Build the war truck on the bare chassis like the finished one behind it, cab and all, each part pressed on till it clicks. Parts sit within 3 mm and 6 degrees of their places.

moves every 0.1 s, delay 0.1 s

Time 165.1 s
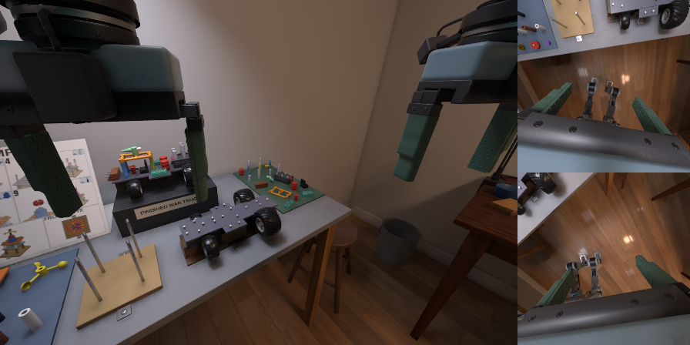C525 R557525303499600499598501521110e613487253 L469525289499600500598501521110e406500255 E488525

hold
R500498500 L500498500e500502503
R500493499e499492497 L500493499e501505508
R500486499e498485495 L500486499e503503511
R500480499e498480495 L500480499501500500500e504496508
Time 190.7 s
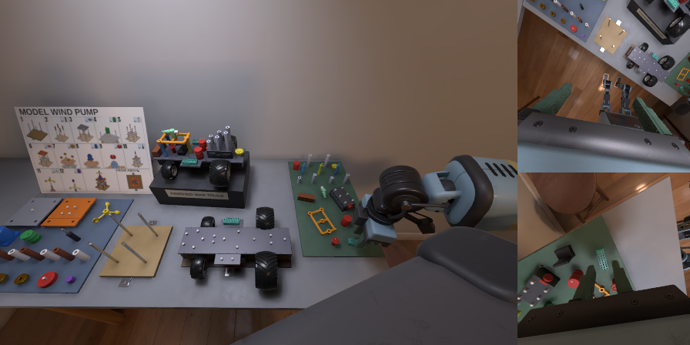C545 R567625308499600499478499402030e637548279 L424519270499600500594500535110e377502221 E480545

hold
hold
hold
R500503500
R500508500
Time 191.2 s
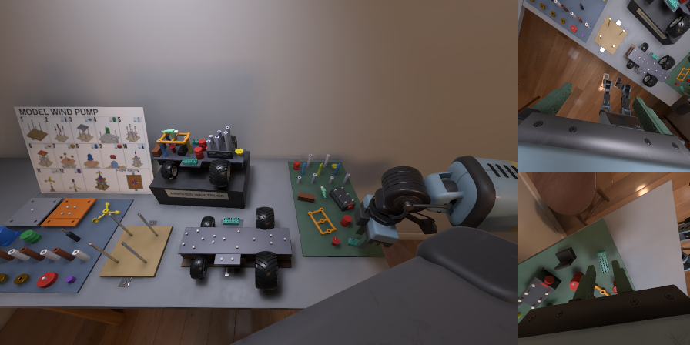C545 R569625308499600500478499402030e637547278 L424519270499600500594501535110e377502221 E480545

R500512500
R500513499
R500512499500500499500
R500508500
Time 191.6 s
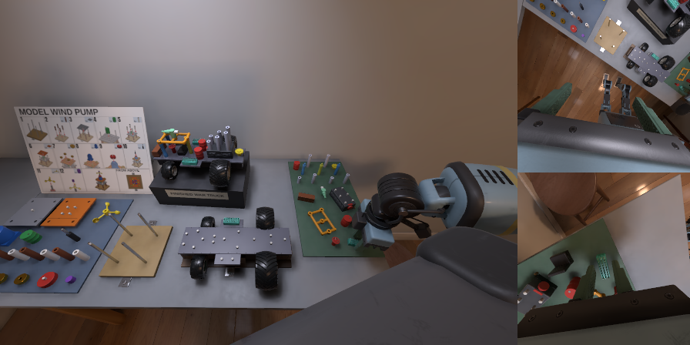C545 R569630308500600499478499402030e636549279 L424519270499600500594501535110e377502221 E480545

R500504500
hold
hold
R500500500500500500470
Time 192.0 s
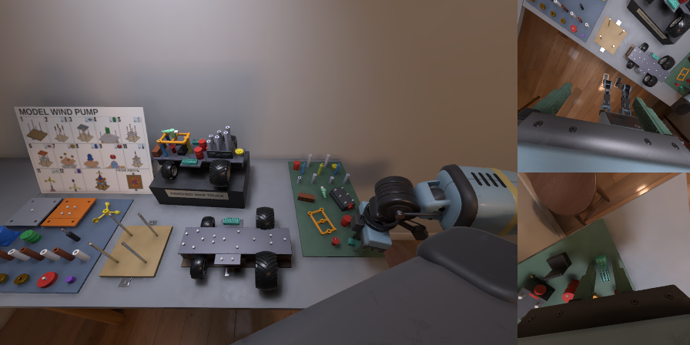C545 R569632308500600500478500402030e636549280 L425519270499600500594501535110e377502221 E480545

hold
hold
hold
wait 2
R499493500500499500500
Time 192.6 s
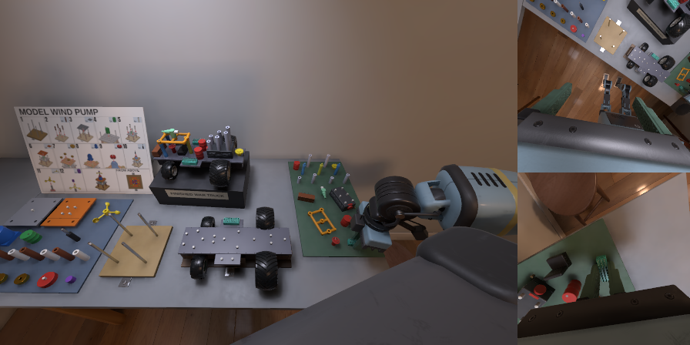C545 R569632308500600499478500402015e636549280 L424519270499600500594501535110e377502221 E480545

R496486499
R486480498500499500500
R475478496499498500500
R464478494500497500500e482502529
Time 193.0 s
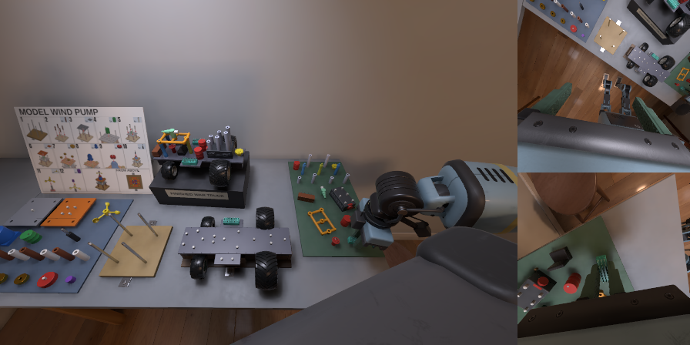C545 R567628308500600500479500402015e635549281 L424519270499600500594501535110e377502221 E480545

R456480492500496500500
R452482491500496500500
R451483491499496500500
R451484491499496500500
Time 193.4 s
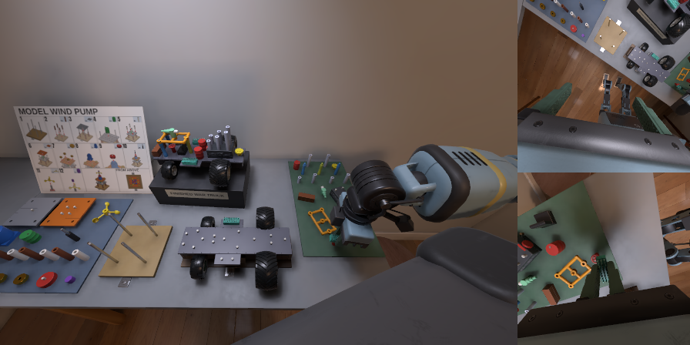C545 R551618305500600500484500401015e624550296 L425519270499600500594501535110e377502221 E480545

R451484491500497500500
R452484491500497500500e450497534
R453485491500496500500
R454489492500496501500
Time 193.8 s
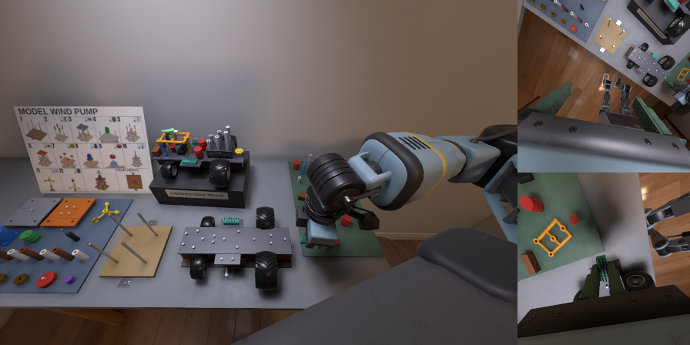C545 R527610300501600499490499401015e603551313 L425519270499600500594501535110e377502221 E480545

R455494492500497501500
R453498492500497500500
R450500491500496500500e443500512
R449500491500496501500e444499507
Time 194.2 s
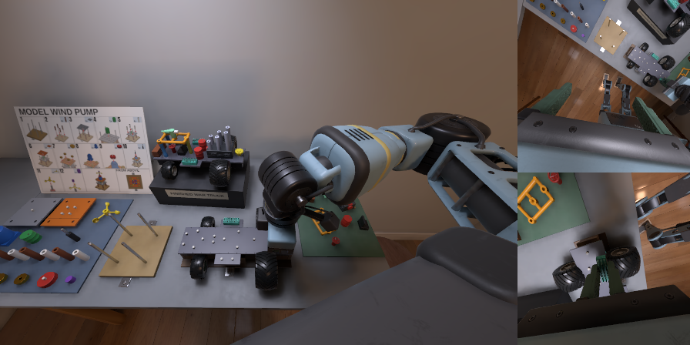C545 R506607296501600499495499400015e579551322 L425519270499600500594501535110e377502221 E480545

R451501491500497501500e447501502
R457504492500497500500
R466507494500497500500
R479510497
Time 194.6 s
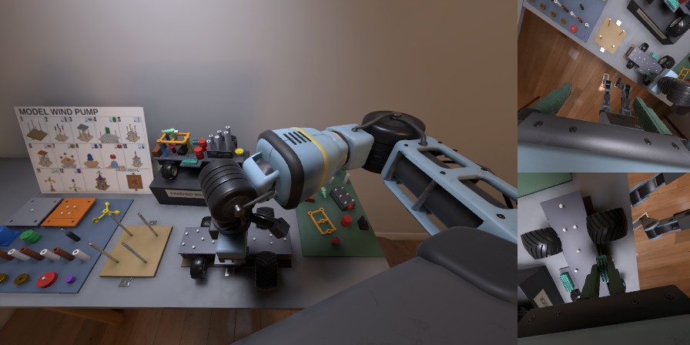C545 R487607292501600499500499400015e556552323 L425519270499600500594501535110e377502221 E480545

R491511499
R497507499
R500502500
hold
